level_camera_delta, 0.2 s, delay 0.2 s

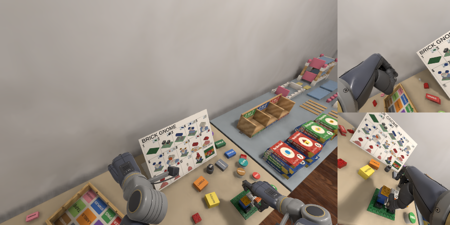R 342 723 294, -14 96 23, -45 -27 85, 29, tips 16 16 107, 16 78 108, 6 44 74, -10 41 64, -22 39 59. L -143 518 306, -25 90 36, 51 43 -74, 0, tips 21 -44 81, 18 -47 124, 6 -44 75, -10 -40 66, -23 -38 60. Base. Camera 852, 0 65 76, 100 0 0

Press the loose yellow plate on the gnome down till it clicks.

R499498501503501500501t500500500m500499499r500499502l501500501 L500500500t500499501i500499501m500501501r500499501l500500501 B500500500
